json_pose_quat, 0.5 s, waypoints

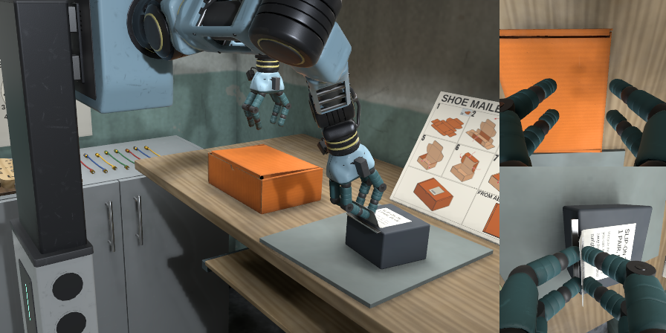R 383 -364 982, 37 -5 -93, 92 -14 38, 0, tips 19 -8 129, 19 5 128, -19 6 128, -19 -7 129. L 493 113 1040, 0 0 -100, 100 -3 0, 51, tips 19 34 131, 19 -34 131, -19 -34 131, -19 34 131. Base. Camera -339 -1060 1376, 53 79 -31, 83 -55 1
{"right": {"position": [0.383, -0.364, 0.982], "rotation": [0.144, 0.744, 0.640, 0.127], "gripper": 0.000, "thumb": [0.019, -0.008, 0.129], "index": [0.019, 0.005, 0.128], "middle": [-0.019, 0.006, 0.128], "ring": [-0.019, -0.007, 0.129]}, "left": {"position": [0.493, 0.113, 1.040], "rotation": [0.000, -0.716, -0.698, 0.001], "gripper": 0.051, "thumb": [0.019, 0.034, 0.131], "index": [0.019, -0.034, 0.131], "middle": [-0.019, -0.034, 0.131], "ring": [-0.019, 0.034, 0.131]}, "base": [0.000, 0.000, 0.000]}

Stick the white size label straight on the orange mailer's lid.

{"right": {"position": [0.382, -0.364, 0.982], "thumb": [0.019, -0.003, 0.127], "index": [0.019, -0.004, 0.124], "middle": [-0.019, -0.004, 0.124], "ring": [-0.019, 0.003, 0.124]}, "left": {"position": [0.494, 0.113, 1.039], "gripper": 0.052}, "base": [0.000, 0.000, 0.001]}
